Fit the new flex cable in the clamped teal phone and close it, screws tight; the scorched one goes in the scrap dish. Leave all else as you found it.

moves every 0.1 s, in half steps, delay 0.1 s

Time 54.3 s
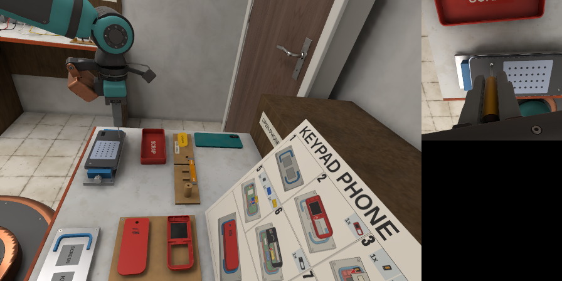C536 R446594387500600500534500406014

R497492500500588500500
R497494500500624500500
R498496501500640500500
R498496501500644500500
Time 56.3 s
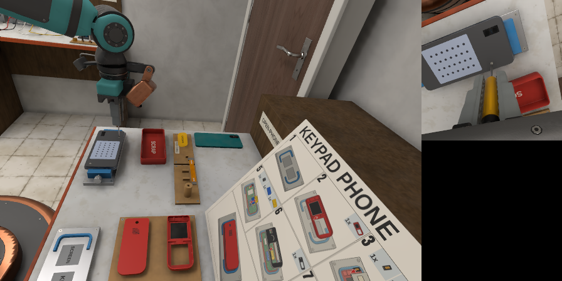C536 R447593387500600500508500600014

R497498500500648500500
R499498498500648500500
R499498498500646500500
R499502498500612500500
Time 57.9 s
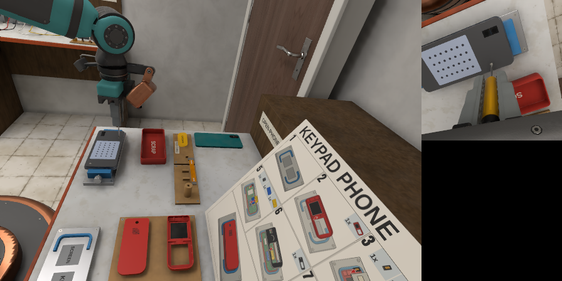C536 R446594387500600500488500599014

R499506498500350500500
R499506498500350500500
R499506498500350500500
R499506498500348500500
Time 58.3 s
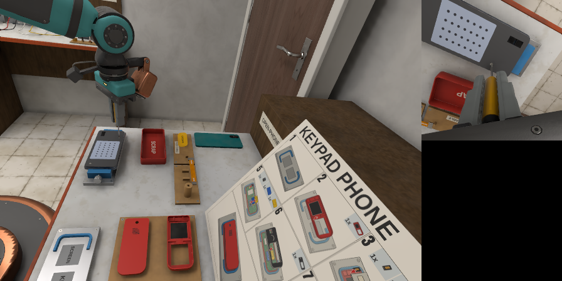C536 R446594387500600500420500560014

R499506498500348500500
R499506498500348500500
R499506498500350500500
R499506498500350497500
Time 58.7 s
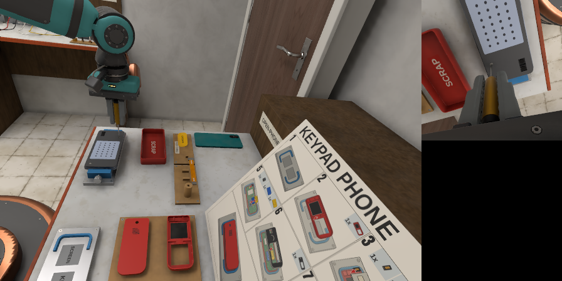C536 R446594387499600500401499483014

R499506498500350497500
R499506498500348497500
R499506498500348500500
R499506498500348500500
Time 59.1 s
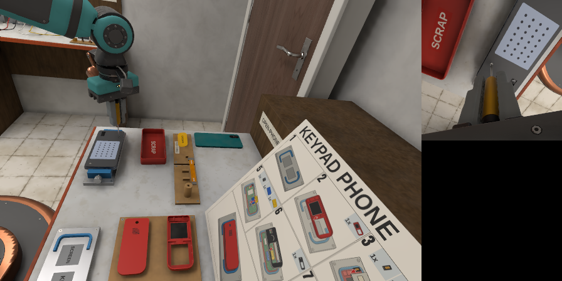C536 R446594387500600500444500417014

R499506498500350500500
R499506498500378500500
R499506498499422498500
R499506498499462498500
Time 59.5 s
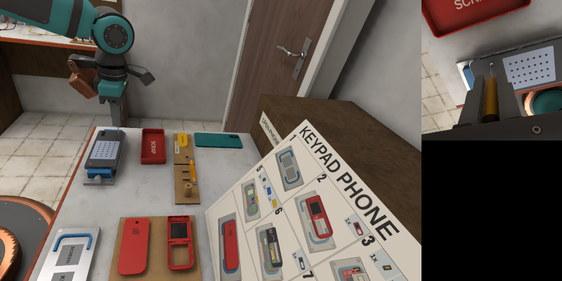C536 R446594387499600500519500402014

hold
hold
hold
hold
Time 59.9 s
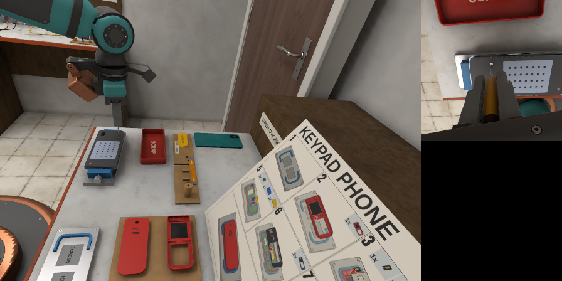C536 R446594387499600500534500406014

R499500498
R499494498500506500500
R499492498500544500500
R497492500500586500500
R497494500500622500500
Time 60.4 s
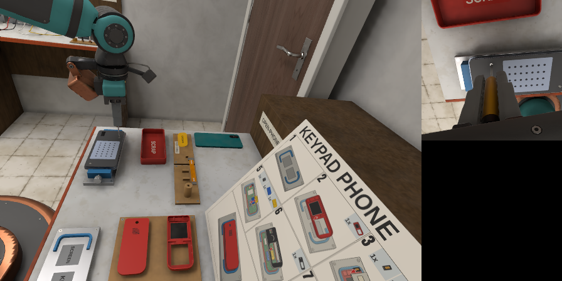C536 R446594387499600500524500403014

R498496501502640499500
R500496500502646499500
R500496500502648499500
R499498498500648500500
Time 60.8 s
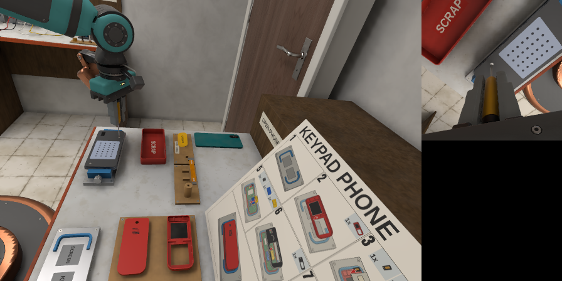C536 R446593387500600500452500412014

R497498500500648500500
R497498500500648500500
R500498500500648500500
R500498500500648500500
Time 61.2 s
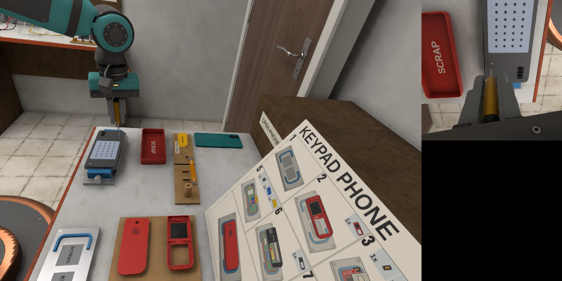C536 R446593387500600500404500474014

R500498500500648500500
R499498498500648500500
R499498498499648498500
R499498498499650498500
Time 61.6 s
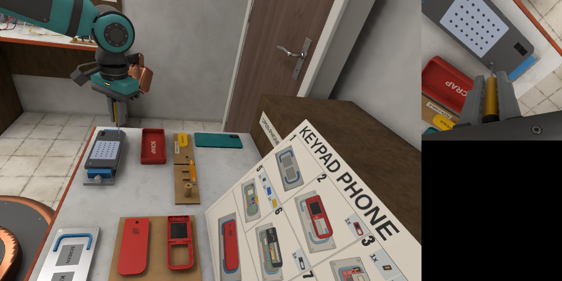C536 R446593387500600500414500551014

R499498498499650498500
R499498498500648500500
R497496497500648500500
R499496498500648500500
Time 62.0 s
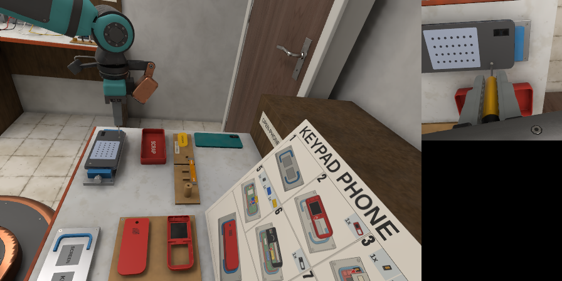C536 R447593387500600500478500598014

R497496500500648500500
R497498500500648500500
R497498500500648500500
R497498497500648500500
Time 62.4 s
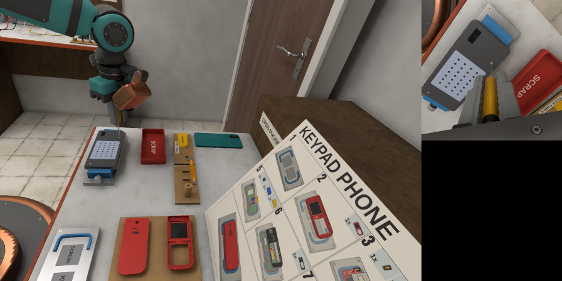C536 R446593387500600500555500583014

R499498498500646500500
R499504498500612500500
R497510500
R497510500500494500500
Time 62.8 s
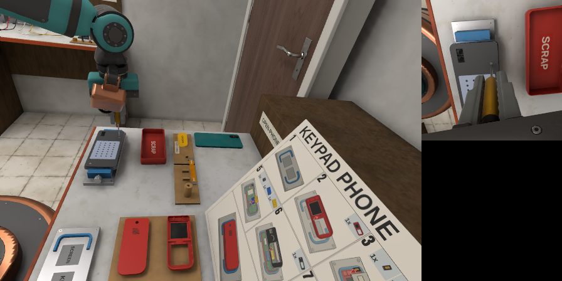C536 R446593386500600500597500526014

R499506498500430500500
R499506498500384500500
R500506500498360501500
R500506500500352500500
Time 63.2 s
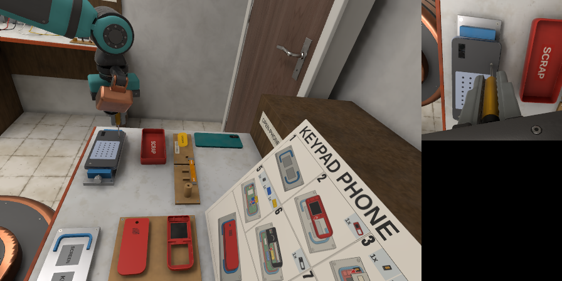C536 R446594387500600500583500555014

R499506498500350500500
R499506498500350500500
R497506500500350500500
R497506500499350498500
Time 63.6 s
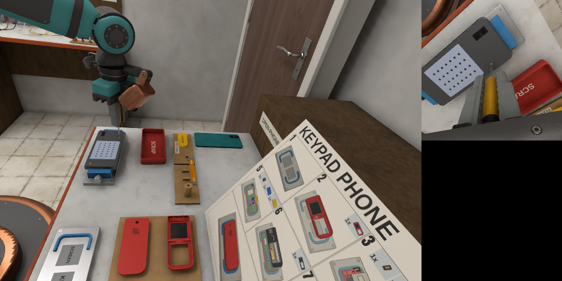C536 R446594387500600500518500598014

R499506498500348500500
R499506498500348500500
R499506498500348500500
R499506498500350500500
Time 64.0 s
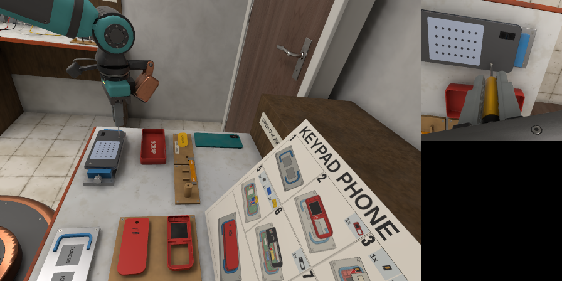C536 R446594387499600500441500581014

R499506498502350499500
R499506498502350499500
R499506498502348499500
R499506498500348497500
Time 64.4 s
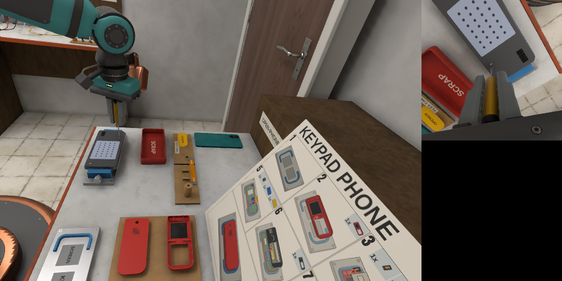C536 R446594387499600500401499514014

R499506498499348498500
R499506498499350498500
R499506498499350498500
R499506498500350500500
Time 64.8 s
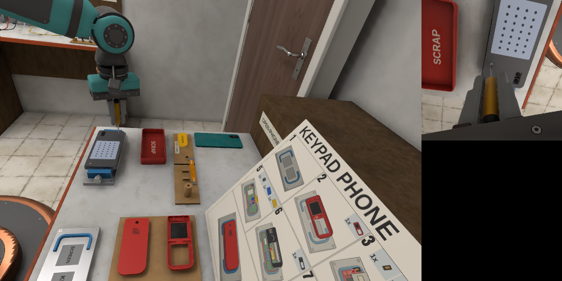C536 R446594387499600500422500438014

R499506498502348499500
R499506498502348499500
R499506498502350499500
R499506498499378498500
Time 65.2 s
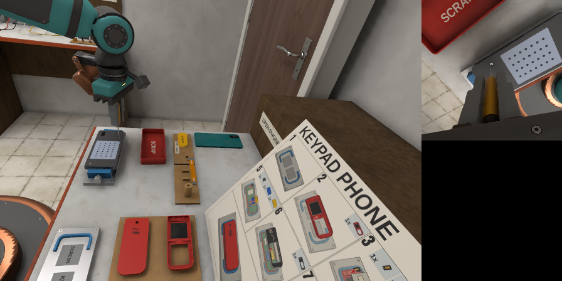C536 R446594387499600500491500400014

R499506498499420498500
hold
hold
hold
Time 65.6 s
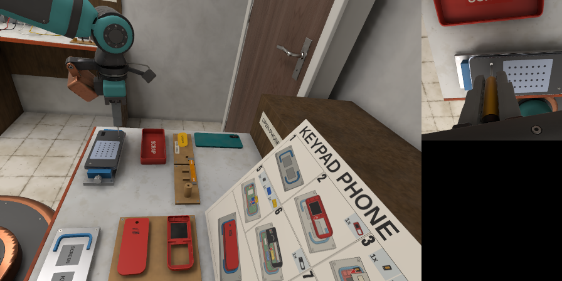C536 R446594387499600500534500406014

hold
R499498498
R500494500500506500500
R500492500500544500500
R497492500500588500500
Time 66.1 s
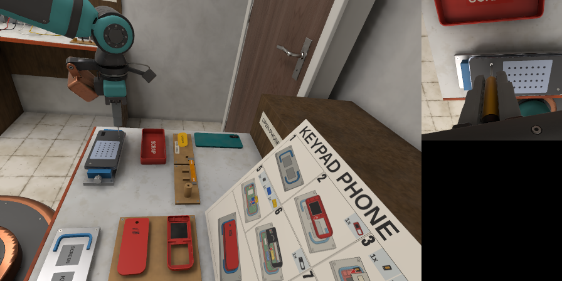C536 R446594387500600500533500406014

R497494500500624500500
R497496500500640500500
R498496501500646500500
R500498500500648500500
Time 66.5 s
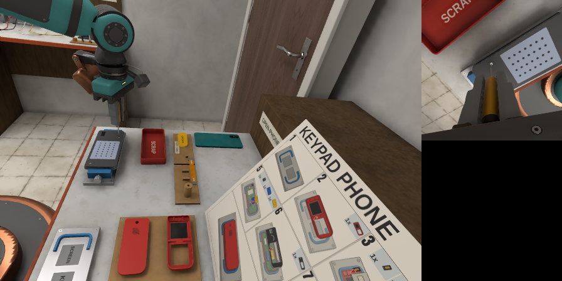C536 R446593387499600500471500404014

R500498500500648497500
R499498498500648497500
R499498498502648499500
R499496498500648500500
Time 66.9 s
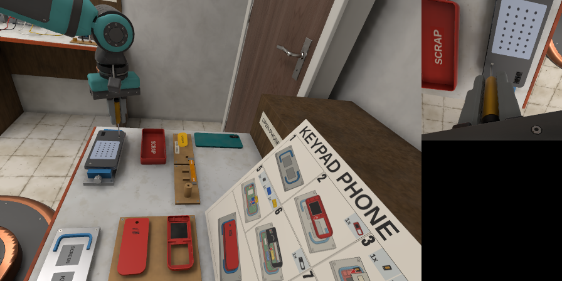C536 R446593387500600500411500455014

R499498498500648500500
R500498500500648500500
R497498500500648500500
R499498498500648500500
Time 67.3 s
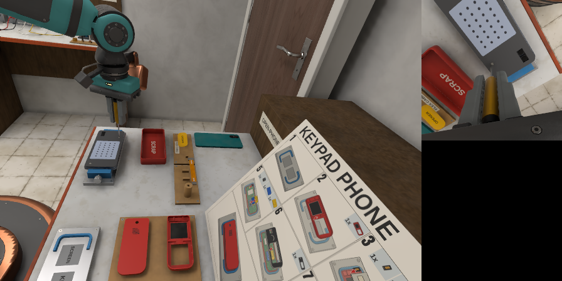C536 R446593387500600500406500533014

R499498498500648500500
R499498498499648498500
R499498498499648498500
R499496498499648498500
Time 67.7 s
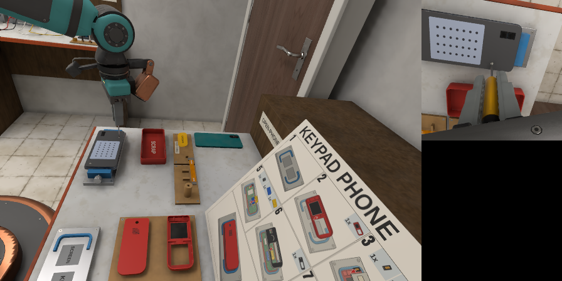C536 R446593387500600500459500591014

R499496498500650500500
R499498498500650500500
R497498500500648500500
R497498500500648500500
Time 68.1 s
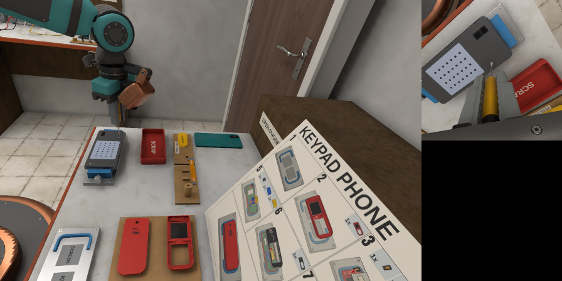C536 R447593387500600500538500593014

R497498500500648500500
R497498500500646500500
R499504498500612500500
R499510498
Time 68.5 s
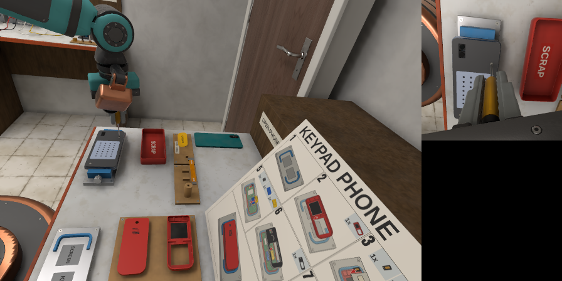C536 R446593387500600500593500538014

R499510498500494500500
R499506498500430500500
R499506498500384500500
R499506498500360500500
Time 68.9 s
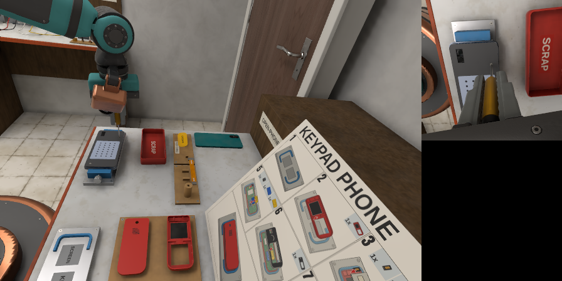C536 R446594387500600500592500539014

R499506498500352500500
R499506498500350500500
R499506498500350500500
R499506498499350498500
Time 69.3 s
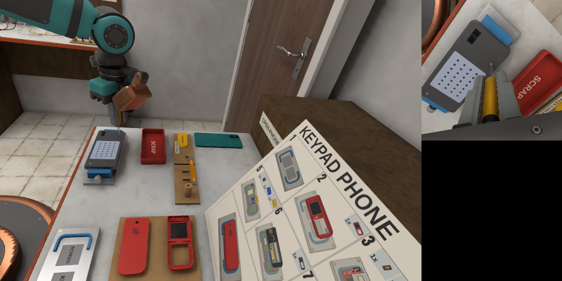C536 R446594387500600500538500593014

R499506498499348498500
R499506498499348498500
R499506498500348500500
R499506498500350500500
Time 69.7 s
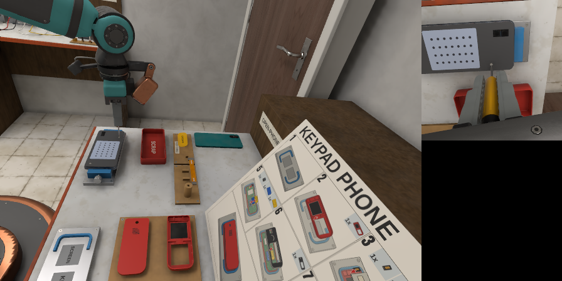C536 R446594387500600500459500591014

R499506498500350500500
R499506498500350497500
R499506498500348497500
R499506498500348497500
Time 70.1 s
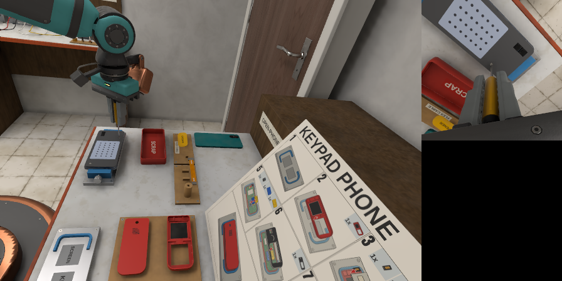C536 R446594387499600500406499534014

R499506498499348498500
R499506498499350498500
R499506498500350500500
R499504498500350500500
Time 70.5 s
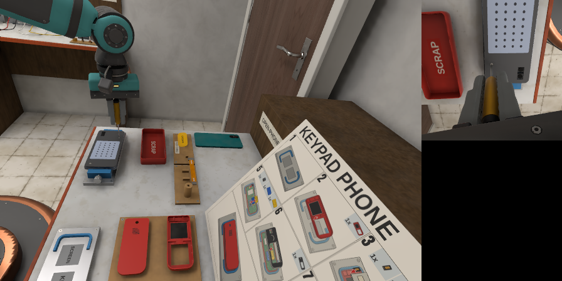C536 R446594387500600500411500455014

R499504498500348500500
R499504498500348500500
R499504498500348500500
R497504497500350500500
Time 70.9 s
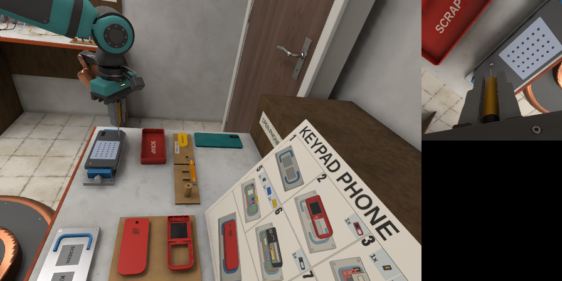C536 R446594387500600500471500404014

R497504497500378500500
R497504500500420500500
hold
R497504500
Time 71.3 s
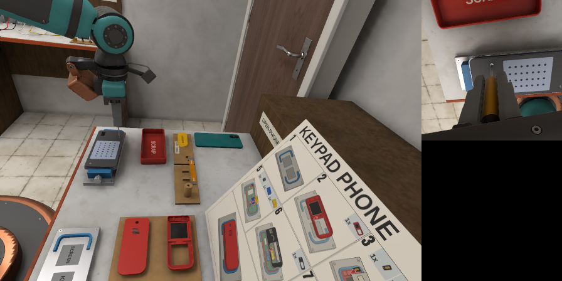C536 R446594387500600500531500405014

hold
hold
R499498498
R499492498500506500500
R497492500500546500500
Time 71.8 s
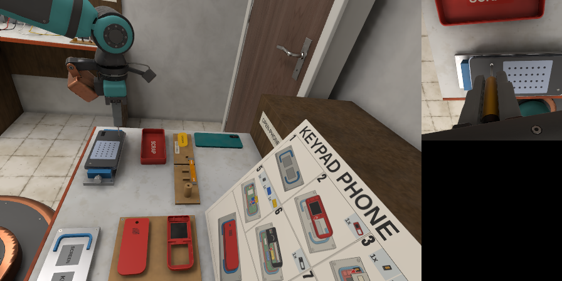C536 R446594387500600500535500406014

R497492500500590500500
R497494500500628500500
R500496500500644500500
R500498500500650500500
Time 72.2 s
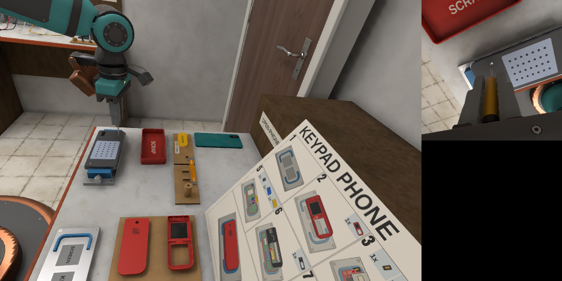C536 R446593387499600500489500401014

R500498500500650500500
R497498500500652500500
R497496500500652497500
R499496498500652497500
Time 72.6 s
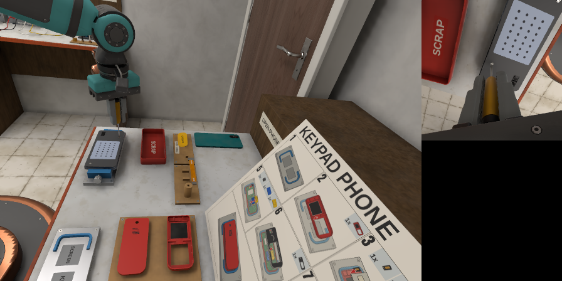C536 R446593387499600500420499441014

R499498498499652498500
R500498500500652500500
R500498500500652500500
R499498498502652499500
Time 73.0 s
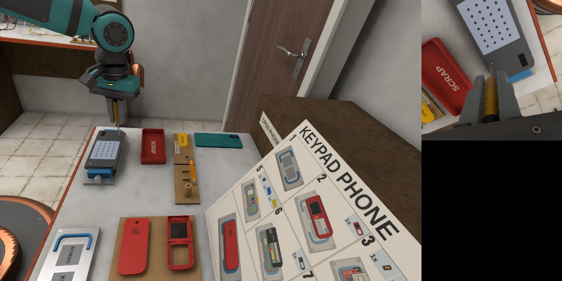C536 R446593387500600500402500519014

R499498498502652499500
R499498498500652500500
R499498498500646500500
R499504498500606500500
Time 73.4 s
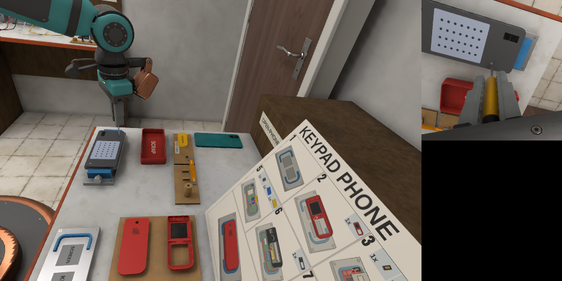C536 R446593387500600500447500585014

R497510500499554498500
R497510500500478500500
R498506501500418500500
R497506500500374500500
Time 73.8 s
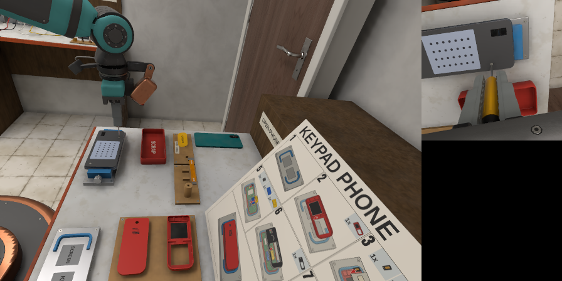C536 R446594387500600500471500596014

R497506500500356500500
R497506500500348500500
R497506500498346501500
R497506500498346501500
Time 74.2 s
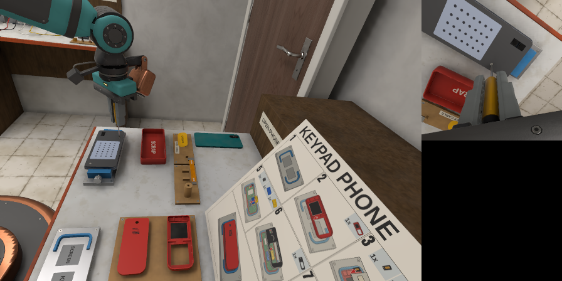C536 R446594387501600500413500550014

R497506500498346501500
R499506498500346500500
R499506498500344500500
R499506498500344500500
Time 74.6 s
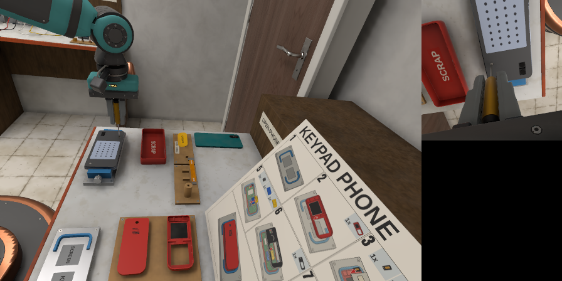C536 R446594387500600500405500470014

R499506498500344500500
R499506498500346500500
R499506498499346498500
R499506498499346498500
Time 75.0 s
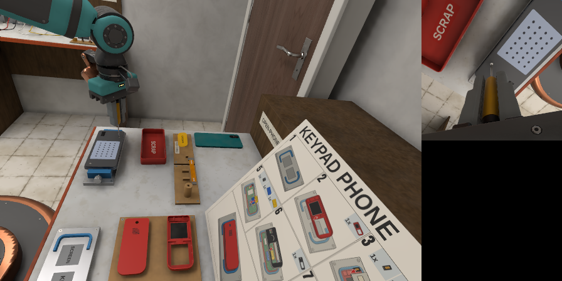C536 R446594387500600501458500409014

R499506498499352498500
R499506498499390498500
hold
hold
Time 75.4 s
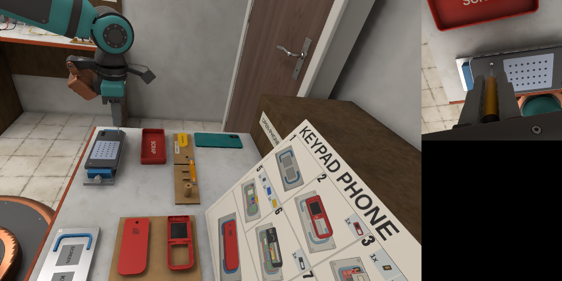C536 R446594387500600500528500404014

hold
hold
hold
R499488498
R502472496
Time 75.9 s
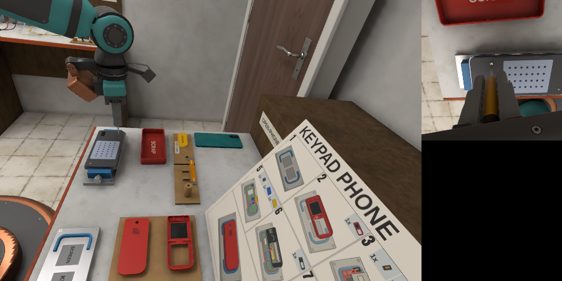C536 R446594387500600500534500406014

R518458484500508500500
R540452466500520500500
R571462445500536500500
R597472426500548500500
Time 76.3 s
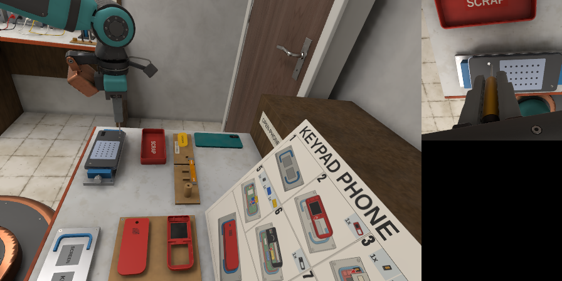C536 R448589385500600500531500405014

R612482413499556498500
R620488406499560498500
R621492402499560498500
R623492404499562498500
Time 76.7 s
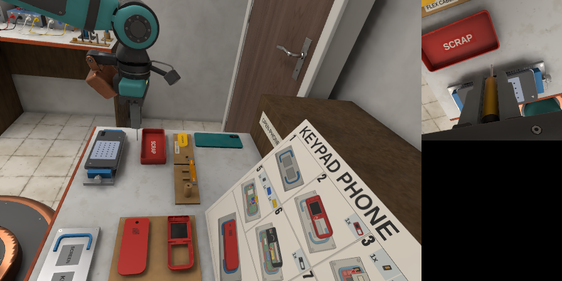C536 R465586373499600500504500400014

R623492404499562498500
R621494405499562498500
R615502407499558498500
R605514416499552498500
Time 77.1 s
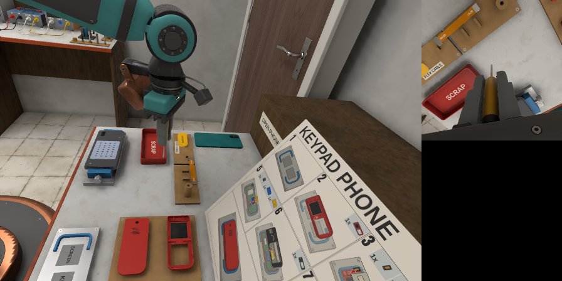C536 R484585358499600500471500404014

R574530439499538498500
R546540464
R520532483499510498500
hold
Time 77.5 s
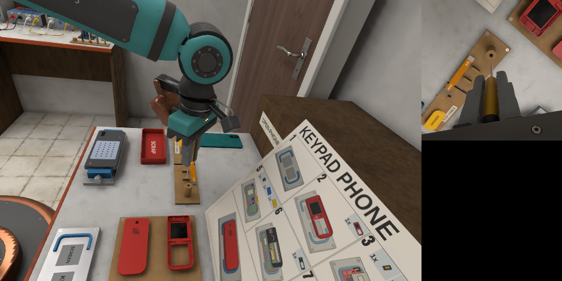C536 R498589348500600500449500414014

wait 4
R497498500
hold
hold
R497512500
